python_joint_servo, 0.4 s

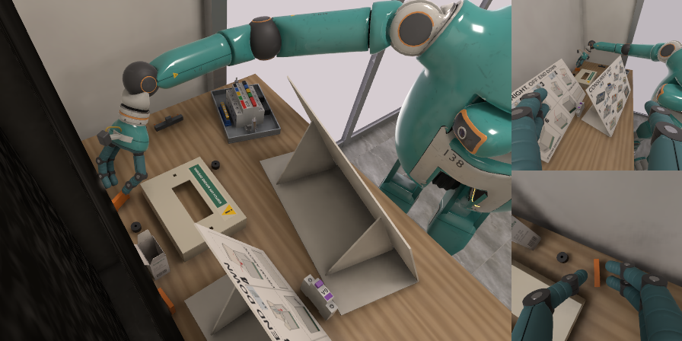R joints 35 71 -11 57 -94 60 -118, 559 -628 67, 57 7 -82, 12 -99 -1, 24, tips 0 -21 145, 12 20 147, -12 20 147. L joints 69 49 -5 93 -60 91 -124, 452 117 413, -9 -91 -40, -100 10 0, 126, tips 0 75 145, 12 -74 147, -12 -74 147. Torso joints 470. Base. Camera 818 -150 739, -55 -30 -78, -55 83 7
right.servo_j([0.614, 1.247, -0.188, 1.002, -1.645, 1.043, -2.057])
right.gripper.move(0.024)
right.move_thumb(0.000, -0.021, 0.145)
right.move_index(0.012, 0.020, 0.147)
right.move_middle(-0.012, 0.020, 0.147)
left.servo_j([1.203, 0.864, -0.083, 1.621, -1.041, 1.588, -2.158])
left.gripper.move(0.126)
left.move_thumb(0.000, 0.075, 0.145)
left.move_index(0.012, -0.074, 0.147)
left.move_middle(-0.012, -0.074, 0.147)
torso.move(0.470)
base.move(0.000, 0.000, 0.000)

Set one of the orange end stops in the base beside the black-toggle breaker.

right.servo_j([0.624, 1.185, -0.216, 0.941, -1.666, 0.981, -2.090])
right.move_index(0.012, 0.020, 0.146)
right.move_middle(-0.012, 0.020, 0.146)
